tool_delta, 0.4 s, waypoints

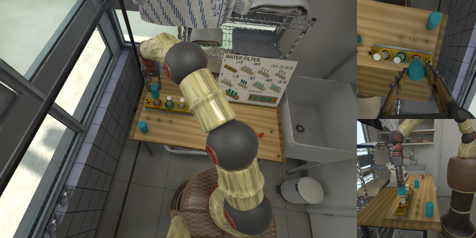R -143 836 623, 0 100 0, -100 0 -4, 51. Base. Camera 1069, 0 90 44, 100 0 0

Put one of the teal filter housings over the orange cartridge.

R500500553500500500491 B500500500
